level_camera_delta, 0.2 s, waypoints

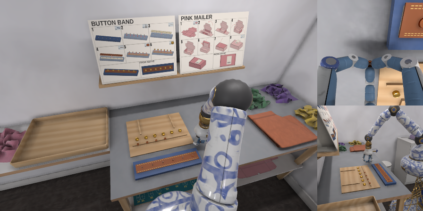R 238 741 518, 0 100 0, -96 0 27, 8, tips 0 -12 132, 10 6 132, -10 6 132. Base. Head -15 41. Camera 769, 0 66 75, 100 0 0

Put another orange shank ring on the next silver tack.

R443476447500500500492t500503498i495498497m503499498 B500500501
